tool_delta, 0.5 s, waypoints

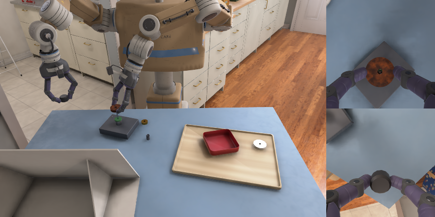R -382 458 768, 0 100 0, -84 0 -55, 22, tips 0 -20 145, 0 19 146. L -196 503 764, -46 86 -24, -46 0 89, 34, tips 0 25 145, 0 -26 146. Base. Camera 609, -3 56 83, 100 5 0

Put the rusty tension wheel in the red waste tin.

R500500500500500500486t500514494i500477490 L509485456500500500485t500484495i500523491 B500500500
